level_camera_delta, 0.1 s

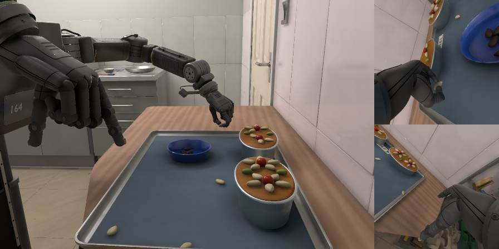R -129 107 322, 0 100 0, 100 0 -7, 61, tips 12 -11 103, 13 89 104, 5 36 62, -8 33 55, -18 33 50. L 111 281 934, 19 97 16, -59 -2 80, 4, tips 15 -26 91, 15 -49 92, 6 -37 55, -8 -35 49, -18 -35 45. Base. Camera 1273, -1 28 96, 100 2 0

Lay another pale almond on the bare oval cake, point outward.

R500500500500500500499t500501500i500499500m500500500l500500500 L524490485500458498496t501496499i501505498m500500500r500500500l500500500 B500500500
